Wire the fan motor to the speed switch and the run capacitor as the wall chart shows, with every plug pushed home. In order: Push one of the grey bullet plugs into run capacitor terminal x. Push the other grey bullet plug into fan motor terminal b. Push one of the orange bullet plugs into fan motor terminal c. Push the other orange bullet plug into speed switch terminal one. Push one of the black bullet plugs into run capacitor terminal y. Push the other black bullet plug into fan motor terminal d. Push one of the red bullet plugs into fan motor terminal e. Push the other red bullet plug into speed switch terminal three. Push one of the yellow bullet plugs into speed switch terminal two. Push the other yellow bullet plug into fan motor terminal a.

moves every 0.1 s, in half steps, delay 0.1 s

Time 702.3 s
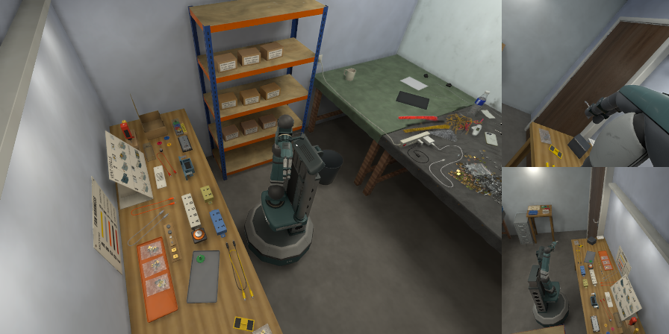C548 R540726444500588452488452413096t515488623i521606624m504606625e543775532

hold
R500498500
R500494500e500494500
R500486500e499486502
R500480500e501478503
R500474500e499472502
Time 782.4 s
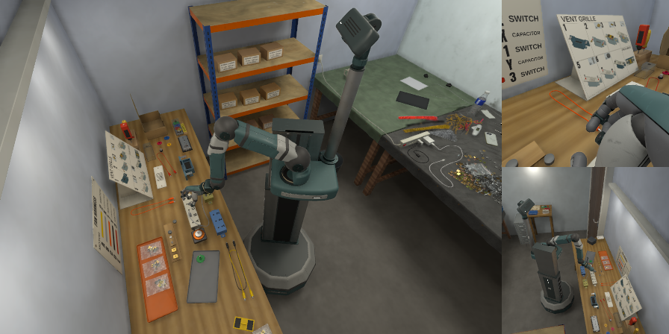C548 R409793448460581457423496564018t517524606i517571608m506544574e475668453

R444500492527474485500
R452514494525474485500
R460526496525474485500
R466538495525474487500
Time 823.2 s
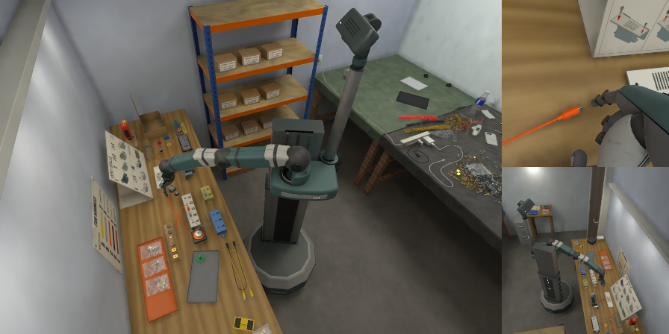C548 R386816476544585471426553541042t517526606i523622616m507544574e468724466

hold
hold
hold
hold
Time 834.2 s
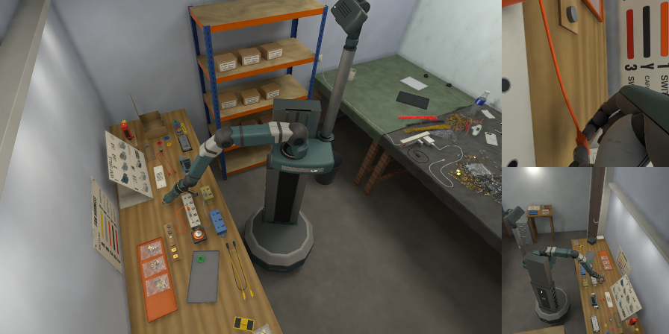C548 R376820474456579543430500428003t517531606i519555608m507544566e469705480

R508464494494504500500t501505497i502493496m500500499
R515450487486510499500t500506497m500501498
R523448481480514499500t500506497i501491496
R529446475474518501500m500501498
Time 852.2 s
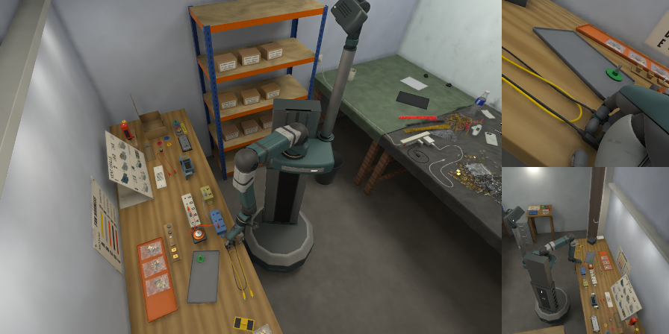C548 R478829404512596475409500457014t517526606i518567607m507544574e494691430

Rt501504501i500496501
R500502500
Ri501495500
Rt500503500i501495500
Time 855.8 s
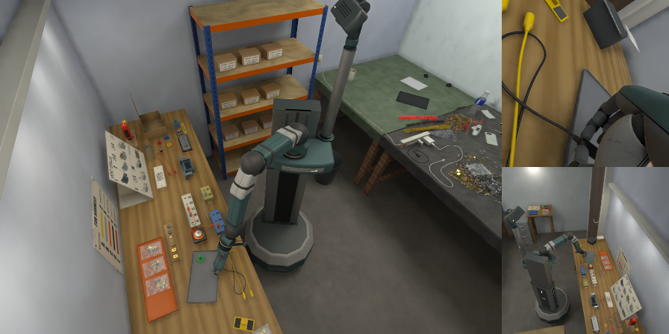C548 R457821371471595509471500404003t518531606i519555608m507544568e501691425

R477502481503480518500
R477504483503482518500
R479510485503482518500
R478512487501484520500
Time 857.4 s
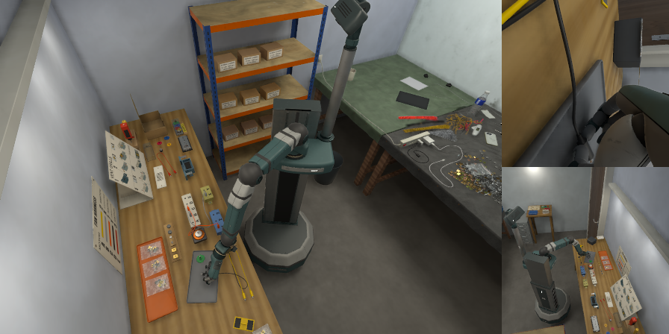C548 R442826364434575499502500400003t518531606i519554607m507544568e498705424

Rt500499500i500501500
Rt501497501i500503500
Rt500495501i499505500
Rt500495501
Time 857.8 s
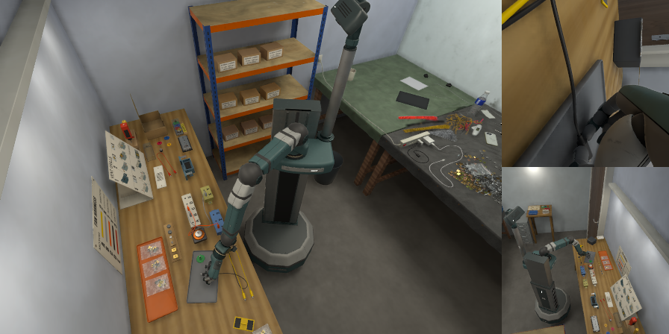C548 R442826364434575499502500400005t517529606i519556607m507544568e498705424

hold
Rt500497499
Ri500501500
hold
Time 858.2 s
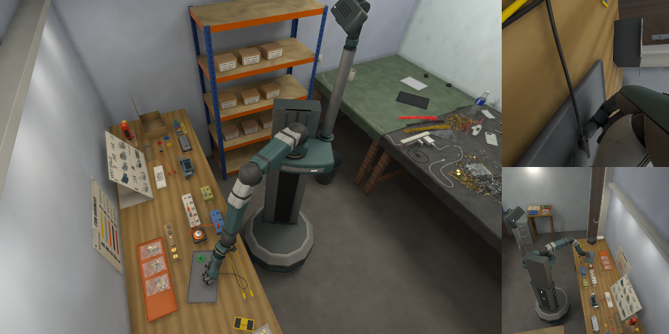C548 R442826364434575499502500400011t517525606i518559607m507544568e498706424

Rt501503500
Rt501505500
hold
hold
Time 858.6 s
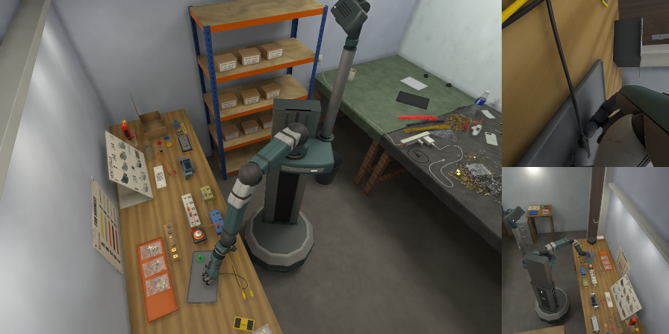C548 R442826364434576499502500400008t518529606i518560607m507544568e498706424

R496502502500504496500t500502500i500501501
R490502504500508490500t500501500
R488504504500508490500
R492506502
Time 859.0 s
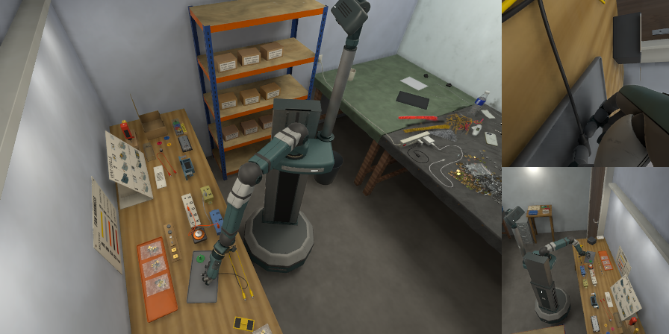C548 R440826365438579501498500400006t518530605i519560607m507544568e498705425

hold
hold
Rt500504501i500497502m499500507
hold
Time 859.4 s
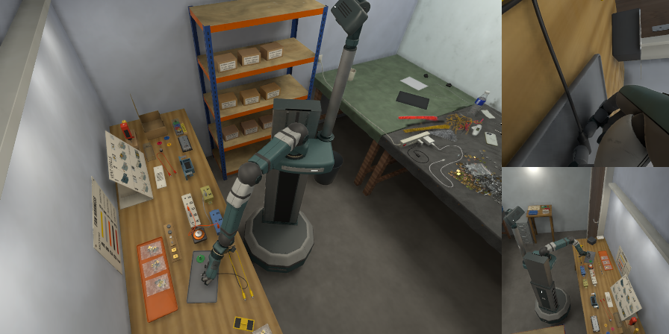C548 R440826364439579502497500400005t518531606i519559607m507544570e498705425

Rt500504501i500496501
Rt500499500i500500501m500500501
Rt500501499i500498499m500500499
Rt501502498i501497498m500500497
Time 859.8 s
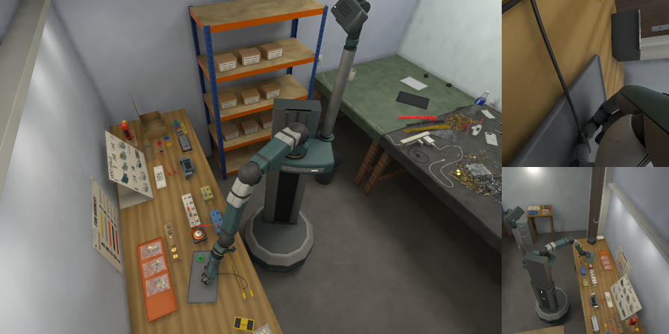C548 R440826364439579502497500400003t517533606i519558607m506544574e498705425

Rm500500497
Rt500502499m500500497
Ri500497500m500500497
Rm500500497
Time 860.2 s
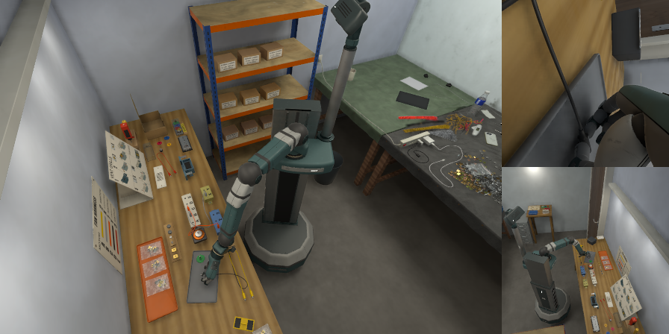C548 R440826364439579502497500400002t518534605i519558607m506544570e498705425

Rm500500497
R498504502t500502499i500495499m500500497
R498498502t501503499m500500497
R498490502i501495498m500500497
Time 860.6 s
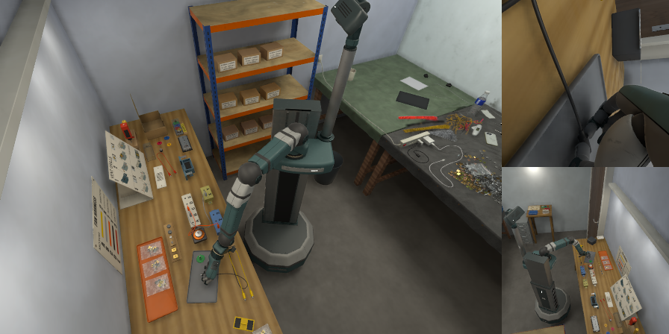C548 R440826364439579502497500400001t518534606i518558608m506544566e498705425

R498482502t500504499i501494498
R500474500t500502499i501496498m500501498
R500468500i501497499m500501500
R500472500m500500502
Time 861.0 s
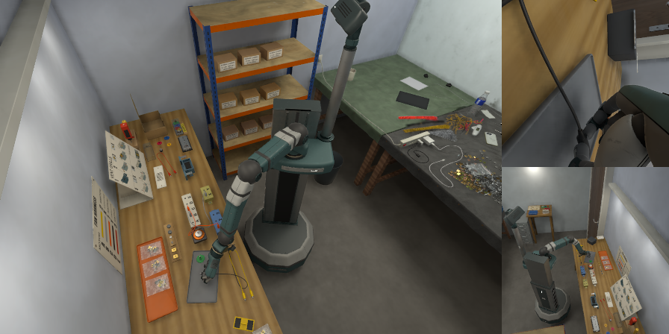C548 R440821365439579502497500400002t518534606i519557608m506544564e498700425

R498484500
R500494500m500500502
hold
R500500500
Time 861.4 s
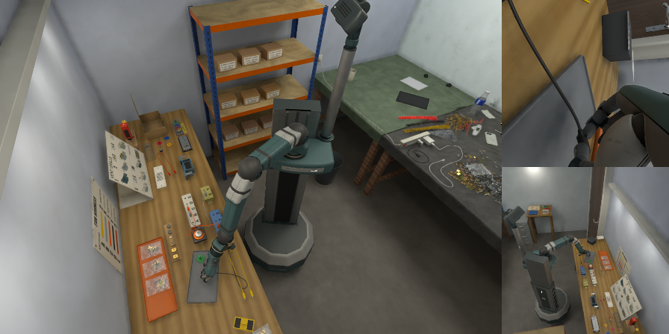C548 R440819365439579502497500400002t518534606i519557608m506544566e498698425

R502494502498502500500
R510470510496504496500
R519444517492508492500
R527420523488514490500i500497498m500500501
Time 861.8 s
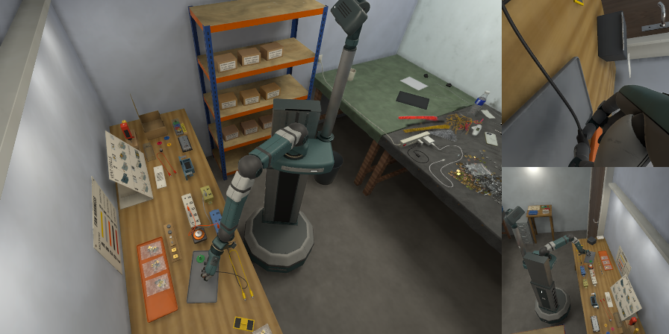C548 R442813366441581501494497400002t518534606i519557608m506544566e499691426

R533408529486516487500
R533400531485516485500t500503499i501496498m500500499
R535396533485518485500m500500498
R533396535485518483500t500504498i501495497m500500497
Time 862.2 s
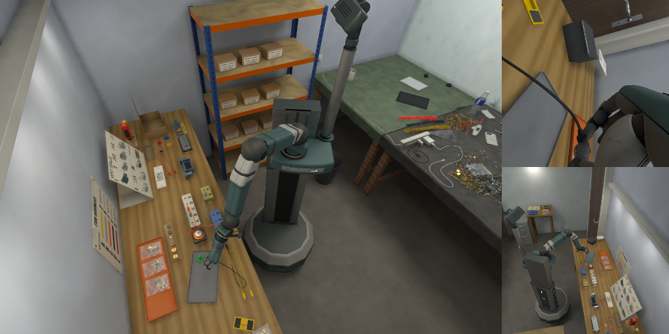C548 R450793373449586498482487403002t518534606i519557608m506544566e504670432

R533396535485518483500t500505498i500494497
R533396533485516485500m500501498
R533394531485516485500
R533394531485516485500
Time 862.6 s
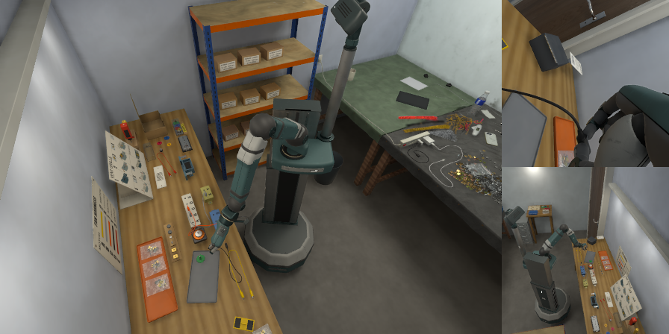C548 R458771379458591493468479408002t518534606i518557608m506545563e513650442

R533394531487516485500
R533396531487516485500
R531394531487516485500
R531394531487516485500
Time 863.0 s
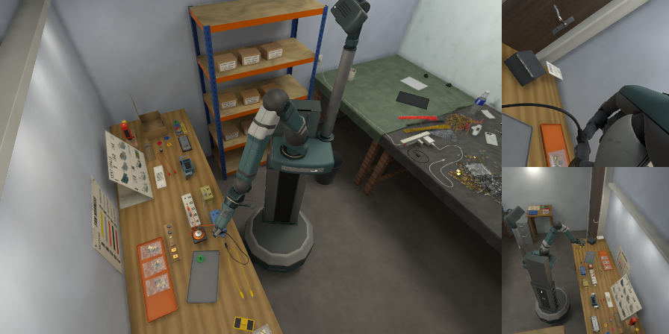C548 R465748386467593487456473415002t518534606i518557608m506545563e526634457

R529394529485516485500
R525394527485516485500
R521394521485516483500
R512390512485518483500
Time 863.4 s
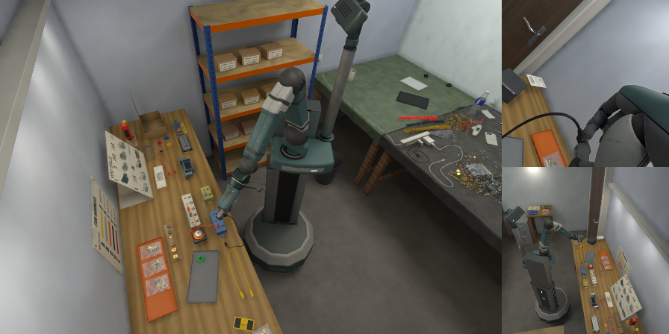C548 R471726391475595480443469424002t518534606i518557608m506545563e541625475

R504388508483518483500t500503498i501495497
R500388504483518483500t500502499i501497498
R498388502483518483500m500499502
R498390502483518483500m500499503
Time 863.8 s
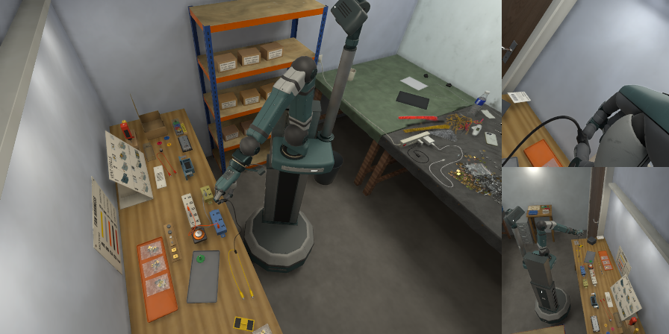C548 R472702392484594470429468437002t518534606i519557608m506545563e551623487

R498396502483516485500m500499503
R498412502486514487500
R498434500490510492500
R498468500494506496500
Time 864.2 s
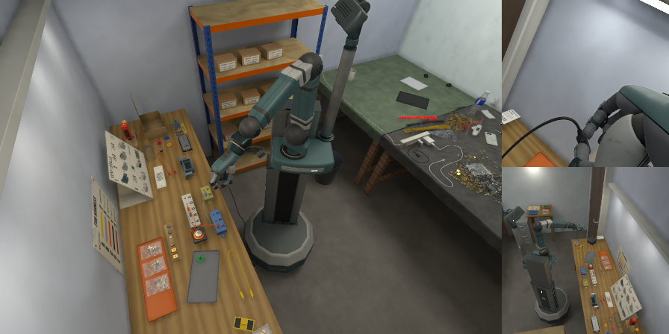C548 R472683392489592462421469448002t518534606i519557608m506544566e556623493

hold
R500500500
hold
hold
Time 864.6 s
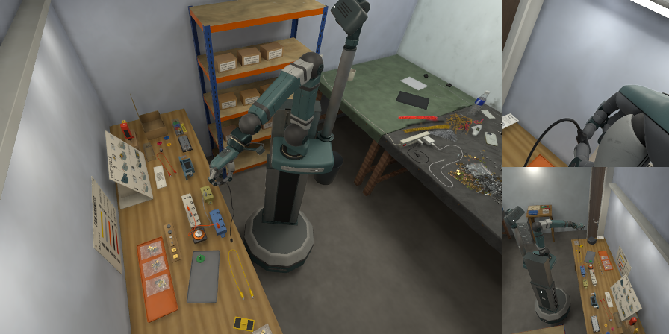C548 R472682392489592461420469449002t518534606i519557608m506544566e557623493

hold
hold
hold
hold
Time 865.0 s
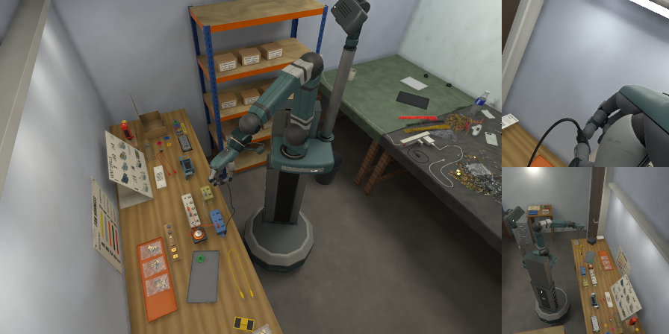C548 R472682392489592461420469449002t518534606i519557608m506544566e557623493

hold
hold
hold
hold
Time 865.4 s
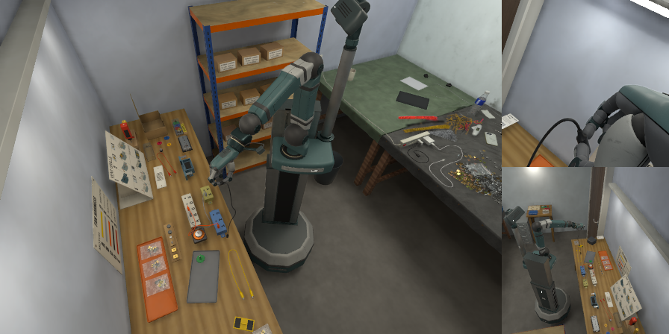C548 R472682392489592461420469449002t518534606i519557608m506544566e557623493

hold
hold
hold
hold
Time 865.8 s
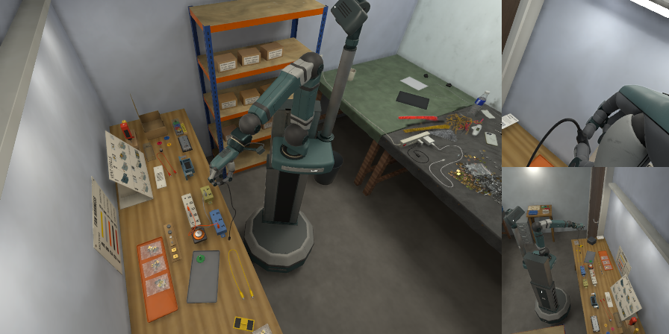C548 R472682392489592461420469449002t518534606i519557608m506544566e557623493

R486500501500502500500
R474500503498506500500
R462500505498510498500
R454500508498512498500
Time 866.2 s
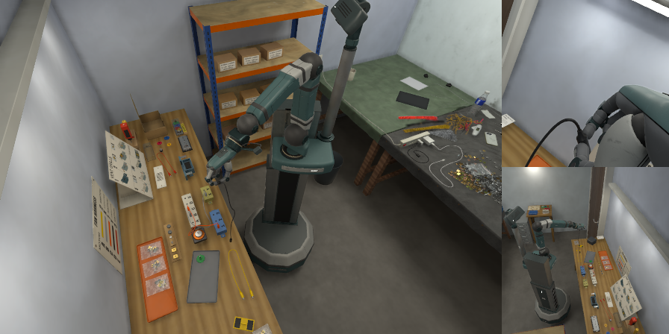C548 R467682392488591461418469452002t518534606i519557608m506544566e555623491

R448500512498512498500
R443500514496514498500
R435500520496516498500
R425500525496516500500
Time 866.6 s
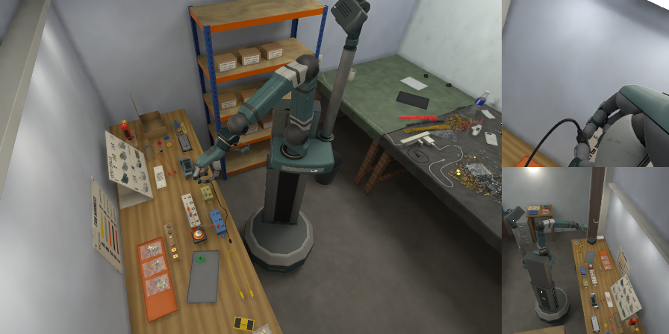C548 R455682395486591460413470461002t518534606i519557608m506544566e550623487

R413500531496520498500
R405500536494522498500m500500501
R400500544494522498500i500496497
R400500550494524498500t500503499m500500499
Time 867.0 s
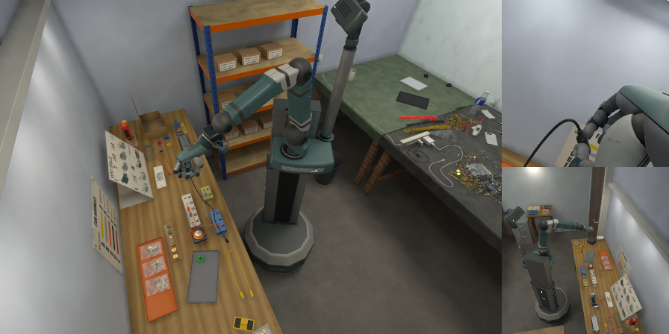C548 R436682402482589459408470476002t518534606i519557608m506544567e542624482

R402500556494524498500i501495497m500501498
R402500560494522500500t500504498m500500497
R406500565494522500500i501494497m500501498
R407500569494522500500m500500498
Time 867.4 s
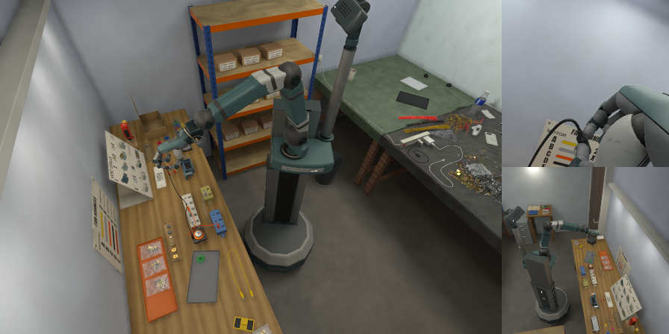C548 R416682414477588459404472493002t518534606i519557608m506545564e532627479

R411500573494522500500
R413500575494522500500m500500499
R417500577494522500500
R421500581496520500500
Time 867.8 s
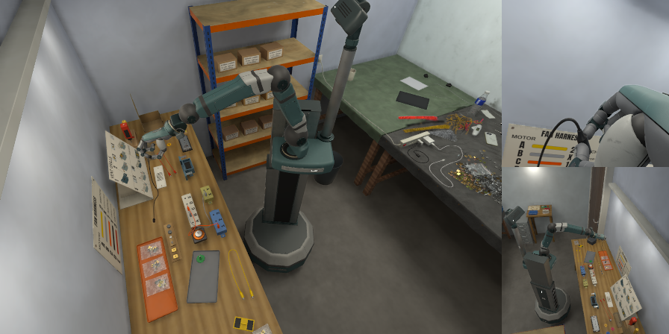C548 R397682428471586459404473509002t518534606i518557608m506545563e522630479

R423500583496520500500
R427500585494520500500
R429500589494520500500
R433498592494520500500
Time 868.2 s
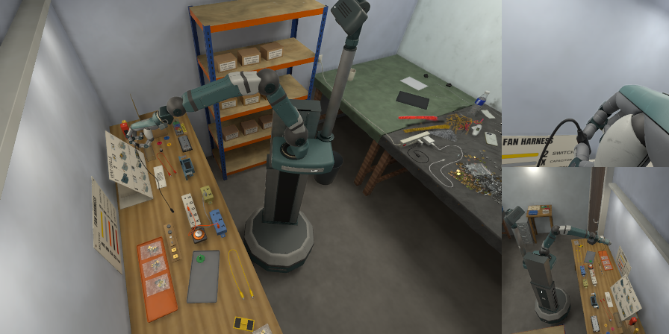C548 R381682446466585460406474524002t518534606i518557608m506545563e512634481

R436500594494520500500
R440500594494520502500
R442500596496520502500
R446502598496518502500
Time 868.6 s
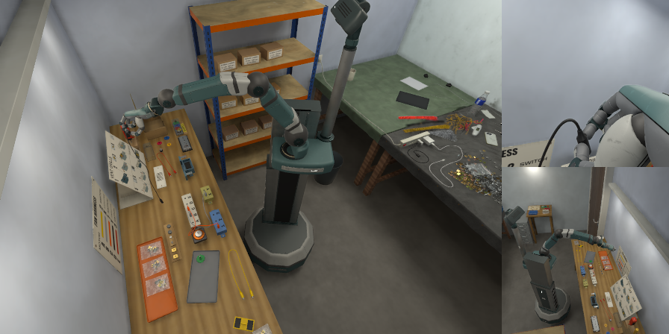C548 R368682465461584462411476538002t518534606i518557608m506545563e503640485

R450506596496518502500i501495497
R457512592494518502500t500503499
R465524583494516502500i501496498
R471536571494514502500t500502499m500500501
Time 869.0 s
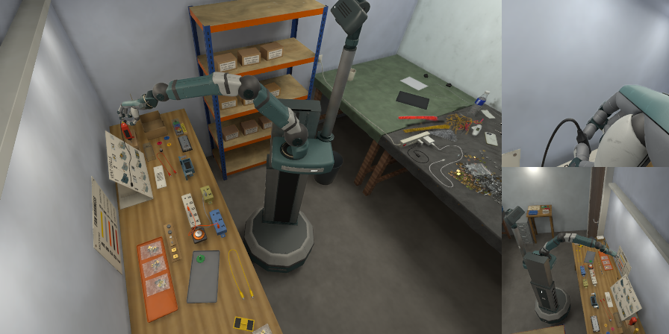C548 R357686486455582464417477551002t518534606i519557608m506545563e495646490

R476546561496512502500t500501499i501497498m500500502
R480554555494512502500m500499503
R484558549494510502500m500499503
R491560540494508502500
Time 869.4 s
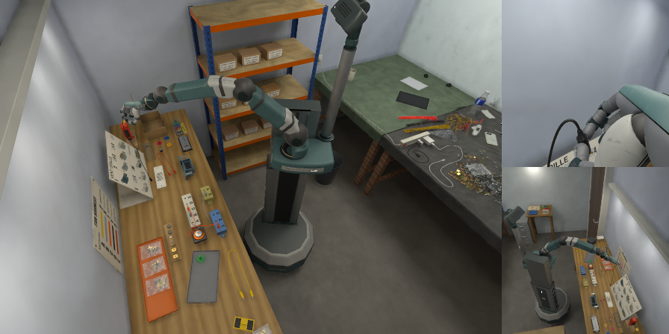C548 R353697496452580464422479559002t518534606i519557608m506544566e490651494

R501564522494506502500
R510568500494504502500
R521568481494502500500
R529566467494500500500
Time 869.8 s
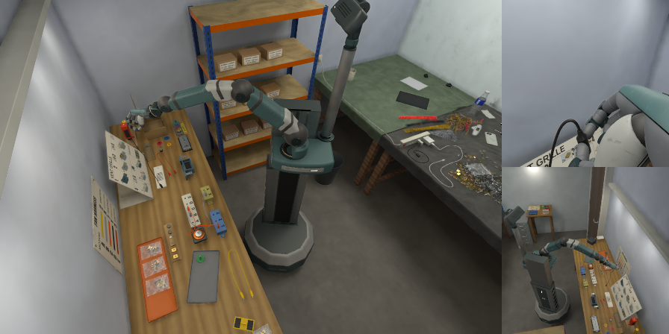C548 R355710496450578462424481562002t518534606i519557608m506544567e489652494

R536562459494498502500
R540558453494496502500
R546550446494496500500
R552542440494494500500
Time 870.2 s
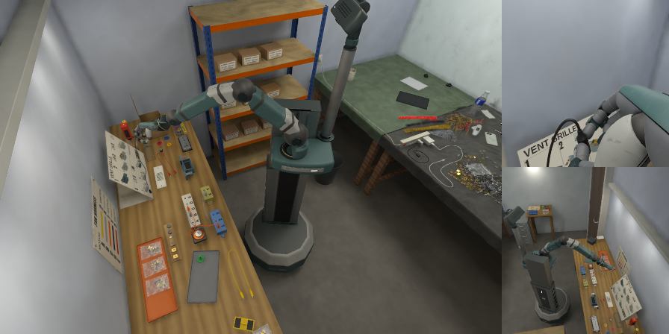C548 R363722487450576458423483561002t518534606i519557608m506544567e492649491

R563532432494494500500
R573524429494492500500
R577520429494492500500
R578520435494492500500t499502499
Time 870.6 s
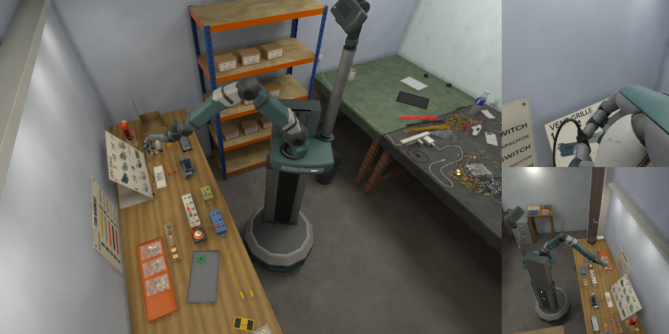C548 R378728472452573452420485557002t518534606i519557608m506544567e498643487

R576524449494494498500i500496498
R573530463494496498500t500503499m500501499
R569538481492500500500i500495497m500501498
R566542494492502500500t500502499i501496498
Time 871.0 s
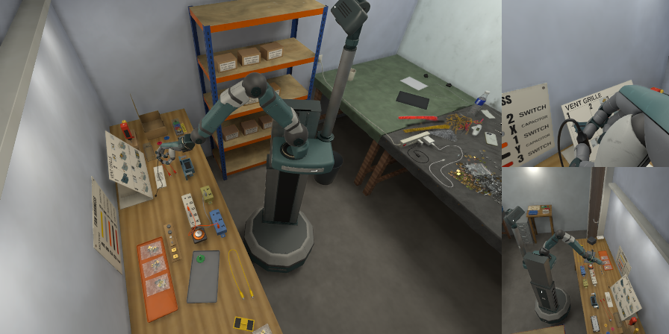C548 R394734465453571447418488556002t518534606i518557608m506545566e504639485

R564546502494504500500t500501499i501497498
R562548510494504500500m500499501
R557554520494506500500m500499502
R555562532492510498500
